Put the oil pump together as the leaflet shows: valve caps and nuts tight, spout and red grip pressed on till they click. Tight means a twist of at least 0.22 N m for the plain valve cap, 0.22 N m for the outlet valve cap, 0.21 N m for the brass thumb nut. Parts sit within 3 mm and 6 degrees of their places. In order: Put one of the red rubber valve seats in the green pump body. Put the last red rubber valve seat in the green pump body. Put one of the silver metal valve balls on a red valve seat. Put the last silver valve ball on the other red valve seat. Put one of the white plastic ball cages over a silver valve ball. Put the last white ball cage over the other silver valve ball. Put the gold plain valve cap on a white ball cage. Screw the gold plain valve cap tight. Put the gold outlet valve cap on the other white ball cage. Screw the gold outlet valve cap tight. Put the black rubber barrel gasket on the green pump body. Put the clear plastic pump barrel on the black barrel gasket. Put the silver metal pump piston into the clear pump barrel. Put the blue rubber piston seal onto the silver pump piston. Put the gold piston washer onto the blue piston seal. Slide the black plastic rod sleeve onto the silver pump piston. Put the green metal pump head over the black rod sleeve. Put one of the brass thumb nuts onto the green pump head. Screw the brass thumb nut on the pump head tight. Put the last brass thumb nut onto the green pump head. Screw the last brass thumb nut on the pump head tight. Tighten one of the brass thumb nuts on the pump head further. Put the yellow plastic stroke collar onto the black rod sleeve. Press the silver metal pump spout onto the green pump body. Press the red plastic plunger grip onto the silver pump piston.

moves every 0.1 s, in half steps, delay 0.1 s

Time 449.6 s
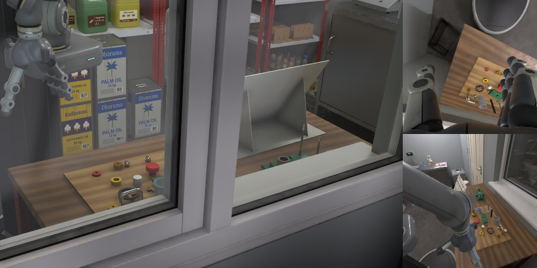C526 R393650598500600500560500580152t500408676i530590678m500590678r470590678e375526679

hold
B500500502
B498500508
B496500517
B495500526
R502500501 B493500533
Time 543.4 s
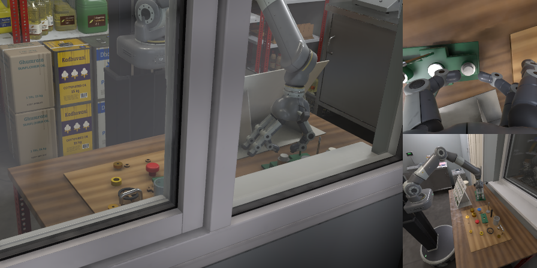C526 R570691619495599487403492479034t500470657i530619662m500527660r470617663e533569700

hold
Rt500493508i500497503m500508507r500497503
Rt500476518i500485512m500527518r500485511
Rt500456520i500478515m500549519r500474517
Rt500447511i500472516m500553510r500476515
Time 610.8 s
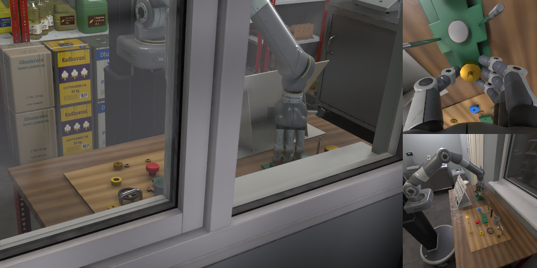C526 R571693620500600500479500402042t500468676i530527677m500533678r470526677e518569683

R499498497500604500500t500510498
R499498497500604500500m500491498
R499500497499604502500t500509498
R499500497499604502500t500507498i500501500m500493498r500501500
R496500499498606499500t500506498
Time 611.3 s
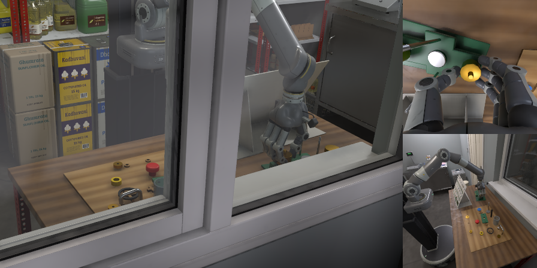C526 R571693619500600500406500465042t500468676i530526677m500534678r470526677e526571689

R496500499498606499500i500502500m500494498r500502500e521504520
R496500499500604500500m500493498
R498500499500604500500t500508498i500500499r500500501
R497498501500604500500t500510497i500498499m500492498r500498500
R497498501500600500500t500511497m500490498
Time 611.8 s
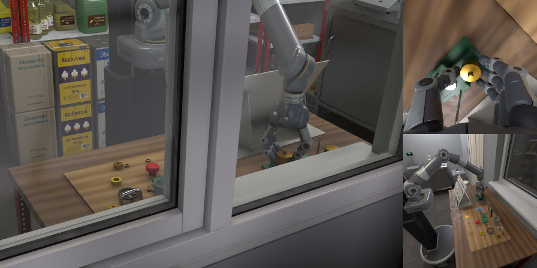C526 R571693619500600500420500560043t500468676i530527677m500533678r470527677e533573695

R497500501500568500500i500498500r500498499
R497498501500526500500t500511497
hold
Rt500510497
Rt500508498m500492498
Rt500503499m500497499
Rt500499500i500501500m500501500
Rt500498500i500502500m500502500r500502500
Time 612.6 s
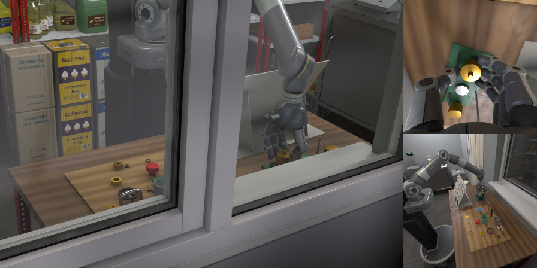C526 R571693619500600500443500582044t500467676i530525677m500534678r470525677e535575697

R499500502500494500500t500497500i500504500m500503500r500504500
R499500502500462500500t500497500i500505500m500504500r500505500
R499500502500422500500t500494500i500509501m500504500r500509501
R500498500500402500500i500508501m500501500r500508501
R498500499500396500500t500497500r500507501
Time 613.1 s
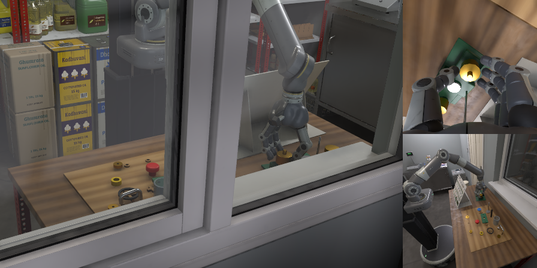C526 R571693619500600500415500553053t500462676i530532677m500538678r470532677e533573696

R500500500500396500500i500503501
R500500500500398500500
R500500500500398500500i500501500
R500500500500398500500
R500498500500398500500
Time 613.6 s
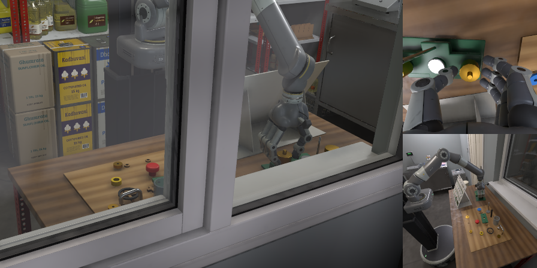C526 R571693619500600500409500458054t500461676i530537678m500538678r470537678e526570689

R500498500500398500500
R500500500500398500500
R498500499500398500500
R498500499502398501500e469502473
R499500502502398501500
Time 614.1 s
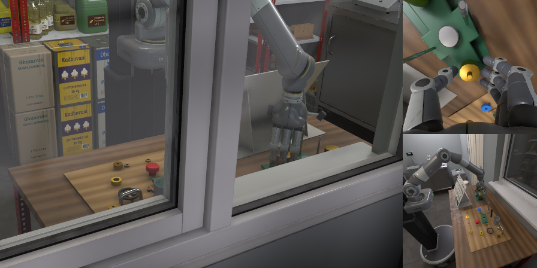C526 R571693619500600500495500400054t500461676i530537678m500538678r470537678e517569682

R500500500500398500500
R500500500500398500500
R499500502500398500500
R500500500500398500500
R500500500500398500500
